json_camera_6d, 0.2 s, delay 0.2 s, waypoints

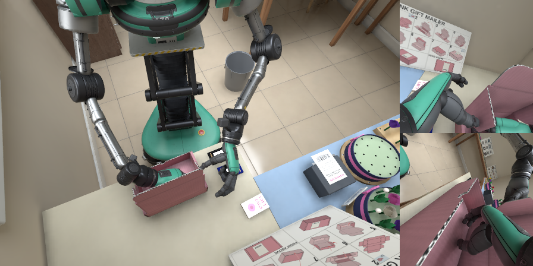R -74 211 813, 31 74 60, 85 -49 17, 38, tips 15 20 125, 24 73 125, 7 74 126, -10 40 66, -22 39 60. L 34 154 704, -69 67 27, -58 -74 35, 84, tips 14 4 125, 24 -96 126, 7 -96 125, -10 -40 67, -21 -39 59. Base. Camera 1605, 1 -43 -90
{"right": {"position": [-0.074, 0.211, 0.813], "rotation": [-0.417, -0.457, 0.786, 0.855, -0.492, 0.167], "gripper": 0.038, "thumb": [0.015, 0.020, 0.125], "index": [0.024, 0.073, 0.125], "middle": [0.007, 0.074, 0.126], "ring": [-0.010, 0.040, 0.066], "little": [-0.022, 0.039, 0.060]}, "left": {"position": [0.034, 0.154, 0.704], "rotation": [-0.433, -0.090, -0.897, -0.578, -0.736, 0.353], "gripper": 0.084, "thumb": [0.014, 0.004, 0.125], "index": [0.024, -0.096, 0.126], "middle": [0.007, -0.096, 0.125], "ring": [-0.010, -0.040, 0.067], "little": [-0.021, -0.039, 0.059]}, "base": [0.000, 0.000, 0.000]}

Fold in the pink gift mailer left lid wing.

{"right": {"position": [-0.076, 0.215, 0.824], "rotation": [-0.425, -0.463, 0.778, 0.856, -0.485, 0.179], "gripper": 0.044, "thumb": [0.017, 0.019, 0.125], "index": [0.027, 0.082, 0.126], "middle": [0.007, 0.074, 0.126], "ring": [-0.010, 0.040, 0.067], "little": [-0.021, 0.039, 0.060]}, "left": {"position": [0.015, 0.167, 0.699], "rotation": [-0.449, -0.111, -0.887, -0.535, -0.762, 0.366], "gripper": 0.088, "thumb": [0.017, 0.008, 0.124], "index": [0.024, -0.096, 0.126], "middle": [0.006, -0.096, 0.126], "ring": [-0.010, -0.040, 0.066], "little": [-0.021, -0.039, 0.059]}, "base": [0.000, 0.000, 0.000]}
